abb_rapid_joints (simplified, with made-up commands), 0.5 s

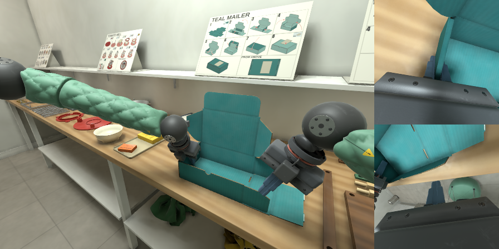R joints 71 52 -63 111 -85 84 -110, 737 -191 912, 2 41 -91, -25 -88 -40, 0. L joints 103 33 -115 103 -114 60 78, 868 88 832, 49 -2 -87, -3 -100 1, 10. Torso joints 540. Base. Camera 364 -185 1229, 80 46 -39, 48 -88 -3
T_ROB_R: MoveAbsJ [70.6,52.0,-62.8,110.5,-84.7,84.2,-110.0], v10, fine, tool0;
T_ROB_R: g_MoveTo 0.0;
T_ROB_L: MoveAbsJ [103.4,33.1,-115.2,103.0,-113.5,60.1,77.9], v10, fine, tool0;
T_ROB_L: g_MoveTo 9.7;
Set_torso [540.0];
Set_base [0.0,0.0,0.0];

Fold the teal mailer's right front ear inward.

T_ROB_R: MoveAbsJ [69.6,53.0,-62.1,110.5,-84.0,84.0,-119.7], v30, fine, tool0;
T_ROB_R: g_MoveTo 0.1;
T_ROB_L: MoveAbsJ [103.4,33.0,-115.2,103.0,-113.4,60.2,77.6], v10, fine, tool0;
T_ROB_L: g_MoveTo 0.6;
